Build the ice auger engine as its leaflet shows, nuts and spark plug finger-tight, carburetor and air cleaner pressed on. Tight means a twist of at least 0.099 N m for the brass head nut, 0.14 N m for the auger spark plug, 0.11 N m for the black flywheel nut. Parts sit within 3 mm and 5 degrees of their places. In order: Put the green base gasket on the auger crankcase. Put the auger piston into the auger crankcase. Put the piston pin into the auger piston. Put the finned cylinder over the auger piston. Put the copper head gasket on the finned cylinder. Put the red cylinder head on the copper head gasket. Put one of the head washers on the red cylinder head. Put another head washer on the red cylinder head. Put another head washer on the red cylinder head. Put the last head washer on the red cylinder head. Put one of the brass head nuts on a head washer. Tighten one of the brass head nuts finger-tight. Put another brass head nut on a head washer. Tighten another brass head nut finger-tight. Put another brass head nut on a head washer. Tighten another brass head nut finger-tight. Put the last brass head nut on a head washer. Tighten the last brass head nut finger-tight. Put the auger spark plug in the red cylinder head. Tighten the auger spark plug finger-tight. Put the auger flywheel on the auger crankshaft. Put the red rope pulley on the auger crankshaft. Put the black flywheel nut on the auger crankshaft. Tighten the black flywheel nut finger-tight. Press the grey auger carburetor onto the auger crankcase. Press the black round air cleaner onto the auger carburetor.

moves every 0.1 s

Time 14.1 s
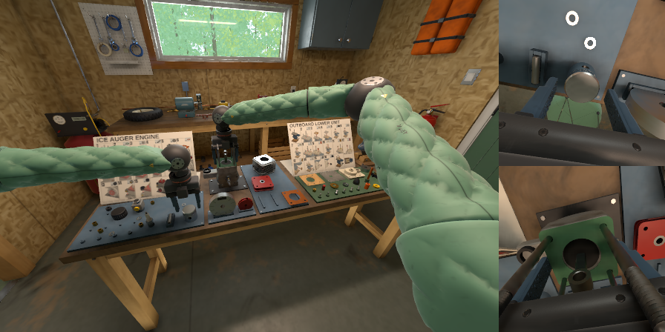C530 R471596425500600499597500526091e584515371 L441616367500600500597500526068e338539298

L501514499
L501508499
L501504499
L500501499
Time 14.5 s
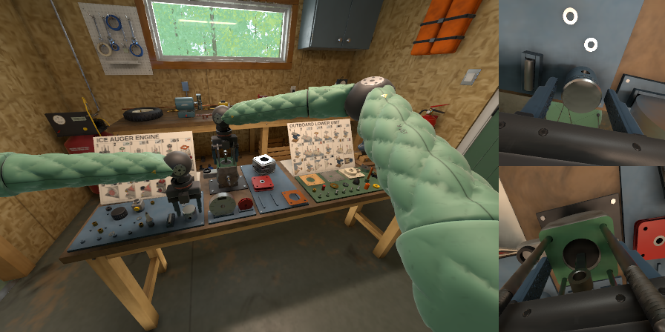C530 R471596425500600499597500526091e584515371 L442620367500600501597500526068e338541298

hold
R501498499500500500511 L500499499500500500474
hold
hold
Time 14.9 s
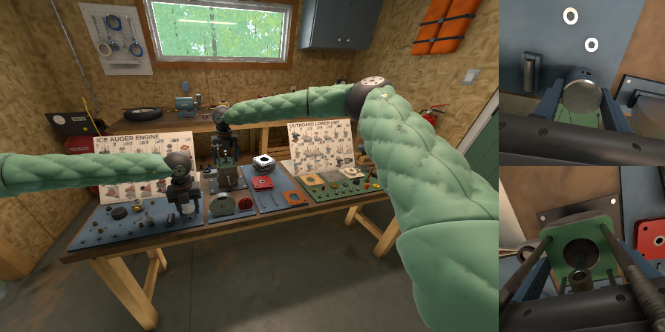C530 R471596425500600499597500526102e584515371 L441621367500600500597500526050e338541298

hold
hold
hold
L501498499500500500490
hold
L502497499
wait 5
